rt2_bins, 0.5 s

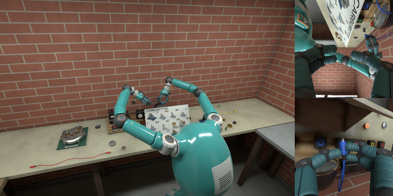R 538 -72 250, -19 45 -87, 12 89 43, 6, tips 0 -13 130, 12 11 131, -12 9 131. L 468 111 353, -23 -76 -61, 95 -31 3, 26, tips 0 22 129, 12 -21 131, -12 -21 130. Base. Camera -470 712 971, 76 -47 -46, -52 -85 1

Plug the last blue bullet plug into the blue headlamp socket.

0 129 118 104 135 69 167 255 128 128 128 128 128 128 128 128 128 128 128 128 128 128 128 202 128 128 128 128 128 128 128 128 128 128 128 128
